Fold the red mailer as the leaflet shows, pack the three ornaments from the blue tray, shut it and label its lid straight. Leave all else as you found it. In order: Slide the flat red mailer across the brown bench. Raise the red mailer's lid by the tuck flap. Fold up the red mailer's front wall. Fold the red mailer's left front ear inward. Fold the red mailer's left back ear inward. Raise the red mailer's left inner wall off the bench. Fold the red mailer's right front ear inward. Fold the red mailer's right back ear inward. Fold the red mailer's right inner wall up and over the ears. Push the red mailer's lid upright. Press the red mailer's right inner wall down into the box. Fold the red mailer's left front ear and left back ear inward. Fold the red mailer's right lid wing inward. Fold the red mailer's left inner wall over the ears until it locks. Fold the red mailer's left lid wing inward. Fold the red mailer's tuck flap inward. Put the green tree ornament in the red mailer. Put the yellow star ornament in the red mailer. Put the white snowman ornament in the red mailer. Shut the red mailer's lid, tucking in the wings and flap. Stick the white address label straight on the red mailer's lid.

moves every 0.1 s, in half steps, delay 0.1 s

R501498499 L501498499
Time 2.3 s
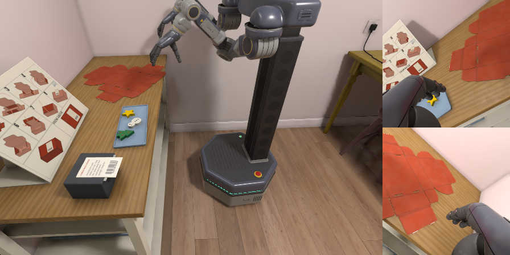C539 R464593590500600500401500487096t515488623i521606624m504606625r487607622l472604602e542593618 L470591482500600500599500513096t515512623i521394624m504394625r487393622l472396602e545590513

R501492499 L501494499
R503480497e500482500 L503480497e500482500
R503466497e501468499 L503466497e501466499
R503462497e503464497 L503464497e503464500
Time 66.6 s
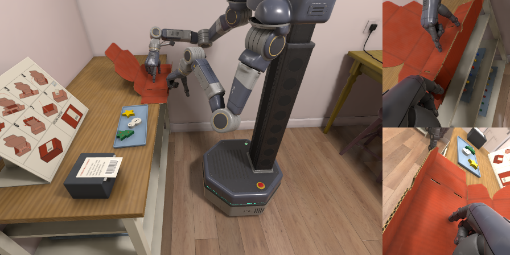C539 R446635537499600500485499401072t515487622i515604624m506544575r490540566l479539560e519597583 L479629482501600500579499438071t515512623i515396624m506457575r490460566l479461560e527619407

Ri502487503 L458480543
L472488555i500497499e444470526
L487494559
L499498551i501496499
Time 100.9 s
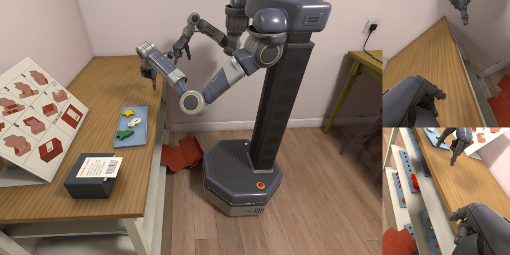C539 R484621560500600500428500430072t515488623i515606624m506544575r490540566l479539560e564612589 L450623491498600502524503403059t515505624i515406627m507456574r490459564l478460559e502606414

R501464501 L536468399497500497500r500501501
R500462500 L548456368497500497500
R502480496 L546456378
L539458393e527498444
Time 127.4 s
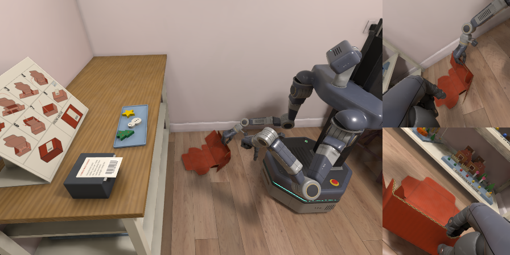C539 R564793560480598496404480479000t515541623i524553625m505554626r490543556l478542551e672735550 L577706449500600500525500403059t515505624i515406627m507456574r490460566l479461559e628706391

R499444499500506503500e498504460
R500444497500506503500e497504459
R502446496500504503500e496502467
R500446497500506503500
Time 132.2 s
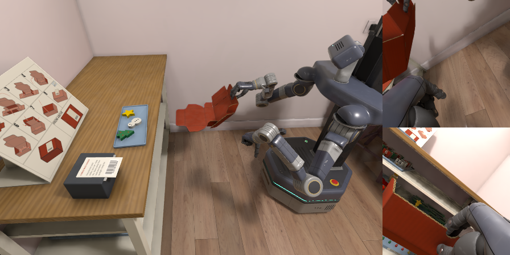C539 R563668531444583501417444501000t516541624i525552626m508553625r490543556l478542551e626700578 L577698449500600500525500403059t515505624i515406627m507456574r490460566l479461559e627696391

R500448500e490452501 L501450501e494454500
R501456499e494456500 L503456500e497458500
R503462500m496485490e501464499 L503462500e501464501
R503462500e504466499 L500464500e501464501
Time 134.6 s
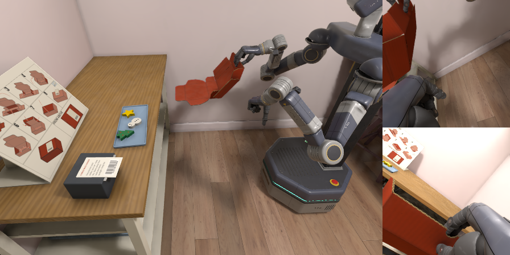C539 R563615531444583501417444501000t517541624i525552625m509554625r490543556l478542551e625647578 L577645449500600500525500403059t515505624i515406627m507456574r490460566l479461559e627644391

R501462501e501464499 L503462500e501462501
R501460501e500462500 L503460500e499462501
R501460499e500462500 L501460499e499462501
R501462499e501464499 L501462499e501462501
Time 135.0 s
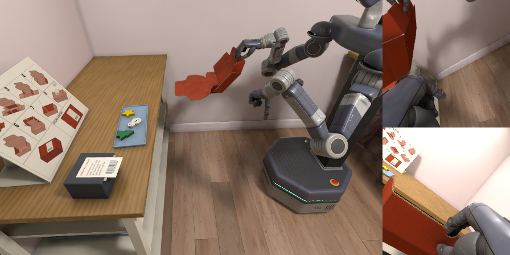C539 R563606531444583501417444501000t517541624i525552625m509554625r490543556l478542551e624639578 L577636449500600500525500403059t515505624i515406627m507456574r490460566l479461559e627635391

R503462500e501464499 L501462501e501462501
R503460500e500462500 L501462501e500462500
R503458500e500462500 L503460500e500462500
R503460500e501462499 L501462499e500462500
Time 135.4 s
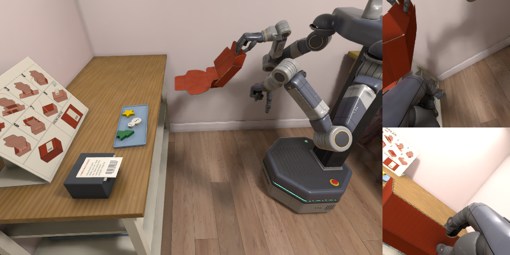C539 R563598531444583501417444501000t517541624i525552625m509554625r490543556l478542551e625630578 L577628450500600500525500403059t515505624i515406627m507456574r490460566l479461559e627627391

R503460500e501462499 L501462499e500462500
R500460500e501462499 L503460500e499462501
R500460500e500462500 L503458500e499460501
R503460500t505523490m496484489e500462500 L501460501e499460501
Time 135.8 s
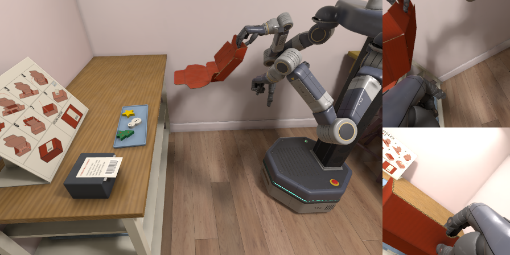C539 R563589531444583501417444501000t517541624i525552625m509554625r490543556l478542551e625622578 L577619449500600500525500403059t515505624i515406627m507456574r490460566l479461559e627618391

R503460500e501462499 L500462500e500460500
R503460500e503464497 L501462499e501462501
R503466500e506466497 L503466500e503464500
R503470500e510472499 L503470500e504468502
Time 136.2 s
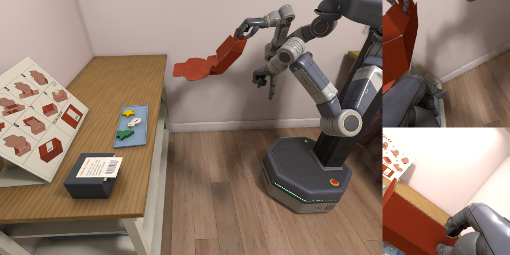C539 R563581531444583501417444501000t517541624i525553625m507553624r490543556l478542551e625614578 L577611449500600500525500403059t515505624i515406627m507456574r490460566l479461559e627610391

R503476500e509478497 L501476499e504474502
R503484500e504484499 L501484499e501482501
R501490501e500492500 L503492500e500490500
Ri494483492m498485491
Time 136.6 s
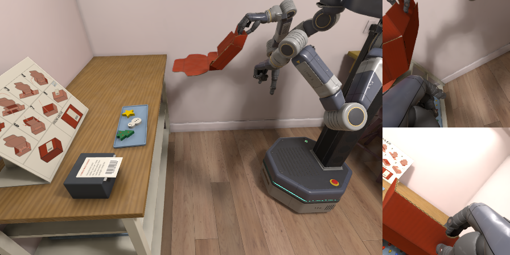C539 R563577531444583501417444501000t517541624i525553625m507553624r490543556l478542551e627610577 L577607449500600500525500403059t515505624i515406627m507456574r490460566l479461559e628606391

L501496501
hold
hold
hold
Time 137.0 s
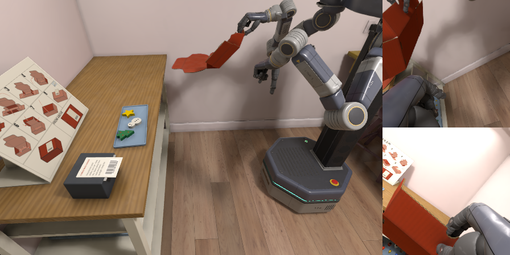C539 R563576531444583501417444501000t517541624i522554626m506551624r490543556l478542551e626610577 L577606450500600500525500403059t515505624i515406627m507456574r490460566l479461559e628606391

Rt504522490m499488492 B501500500
B506500500
R501498499 B513500500
B520500500
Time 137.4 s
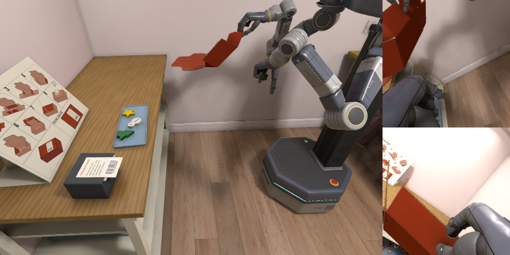C539 R562576531444583501417444501000t518540624i522554626m509551624r490543556l478542551e624610577 L576606450500600500525500403059t515505624i515406627m507456574r490460566l479461559e625606391

B527500500
B534499500
Rt502523490 B539499500
B544500501
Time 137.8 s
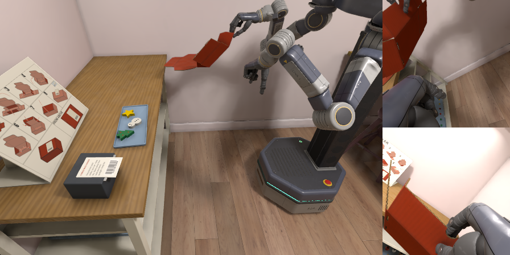C539 R548576531444583501417444501000t518540624i522554626m508551624r490543556l478542551e609610577 L563606449500600500525500403059t515505624i515406627m507456574r490460566l479461559e610606391

B549500501
B553499500
B555499500
Rt501523491m497488493 B557500500
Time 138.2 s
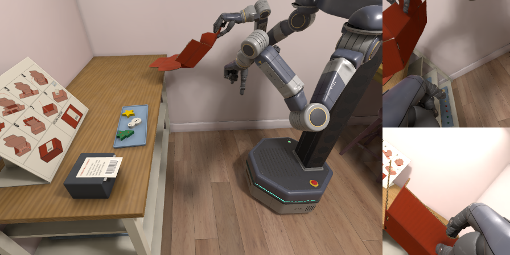C539 R525576530444583501417444501000t518540624i522554626m508551624r490543556l478542551e586610576 L540606448500600500525500403059t515505624i515406627m507456574r490460566l479461559e587606390

B559500501
B560499501
Rt503523490m503490494 B559499500
B557499500
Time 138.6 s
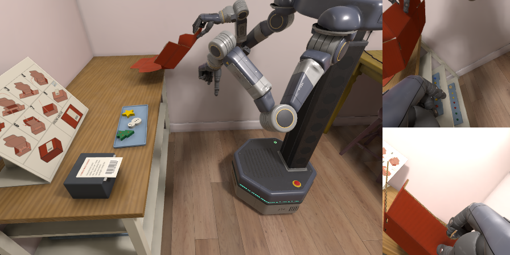C539 R499576528444583500417444501000t515540624i522554626m502551624r490543556l478542551e559610575 L514606447500600500525500403059t515505624i515406627m507456574r490460566l479461559e561606389

B555499500
L504498499 B552500501
B548500501
Rt502522490m501488493 B543499500
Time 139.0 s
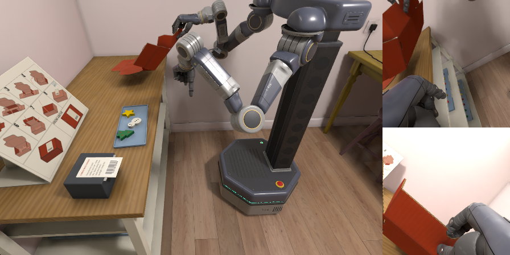C539 R475576528444583500417444501000t515541624i522554626m504552624r490543556l478542551e536610574 L490606446500600500525500403059t515505624i515406627m507456574r490460566l479461559e538606388

B538499500
B532500500
B525500500
B518500500
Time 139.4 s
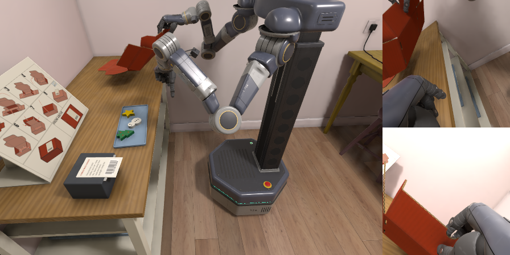C539 R458577527444583500417444501000t515540624i522554626m501551624r490543556l478542551e521610574 L473606446500600500525500403059t515505624i515406627m507456574r490460566l479461559e523606387

Rt501523490 B511500500
B505500500
hold
hold
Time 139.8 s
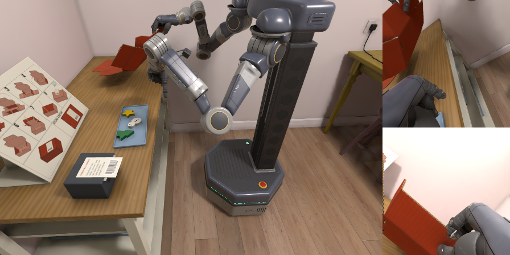C539 R454576527444583500417444501000t514540624i522554626m501551624r490543556l478542551e518610574 L469606445500600500525500403059t515505624i515406627m507456574r490460566l479461559e520606387

hold
hold
R503516483501496501500 Lt500506499i500490497
R506532466501492501500t500522490i497481491 Lt500508499i500489497
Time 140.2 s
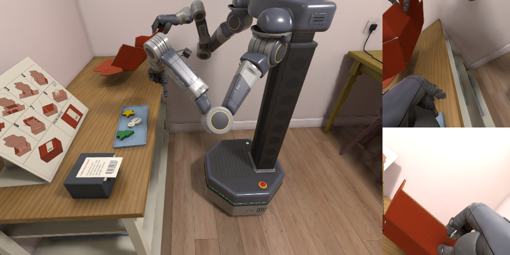C539 R455577527444583500417444500000t514540624i522554626m501551624r490543556l478542551e519611573 L470606445500600500525500403059t515505624i515405627m507456574r490460566l479461559e520606387

R509540458501488501500
R511544454503488500500
R510546452503488500500i496484492
R508546453501488501500
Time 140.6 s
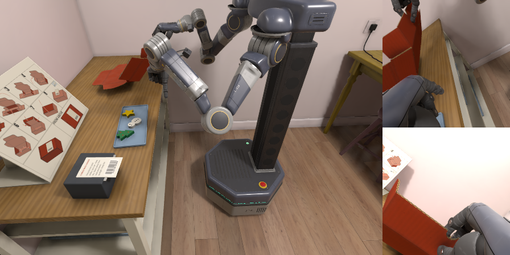C539 R456586517444583497417444492000t514539624i524551625m501552624r490543556l478542551e525619568 L470606445500600500525500403072t515512623i515395624m507456574r490460566l479461559e520606387

R506546461501490501500e540530484
R506544472500492500500
R505542485500494500500t500525490m504487492
R503540494
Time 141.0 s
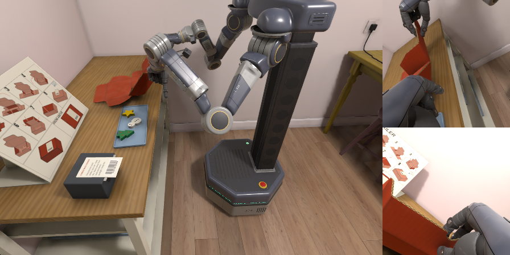C539 R457597509444583494418444486000t514539624i525550624m501552625r490543556l478542551e535626564 L469606445500600500525500403072t515512623i515395624m507456574r490460566l479461559e520606387

R508538500
R516538502500500497500
R527536502500500494500t501525489m504486491e557522473
R532536502500500494500e564520466 L501498501
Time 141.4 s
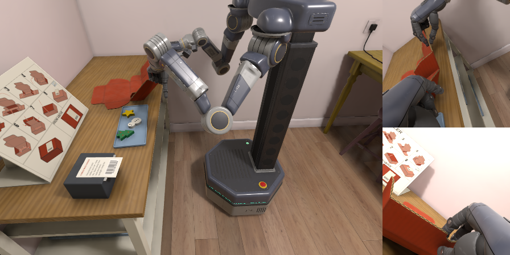C539 R459606509446584494417446485000t513538624i525550624m501552624r490543556l478542551e549632558 L470606445500600500525500403072t515512623i515395624m507456574r490460566l479461559e520606387

R532536502500500494500e569516462 L496492510
R530536499500500494500i494486493m502488493e552502497 L487486521500498500500
R525538501500500494500e527484546 L475478538500496500500
R525544503502500493500 L465470550500496500500
